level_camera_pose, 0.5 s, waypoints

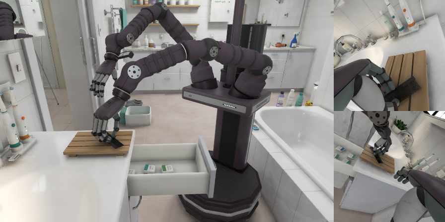R -268 310 975, 0 100 0, -27 0 -96, 114, tips 15 -48 120, 21 134 123, 4 134 123, -13 134 119, -31 134 100. L -213 387 682, 0 100 0, 76 0 66, 21, tips 15 -25 139, 21 -60 140, 4 -61 140, -13 -58 136, -28 -60 121. Camera 564, 0 39 92, 100 0 0
R433578494500600500473500404114t500500500i500500500m500500500r500500500l500500500 L447597420500600500576500566021t500500500i500500500m500500500r500500500l500500500

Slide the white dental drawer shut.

Rt500499500m500501499 L456586420496600498578504562036t500508501i500493501m500494501r500490500l500490500
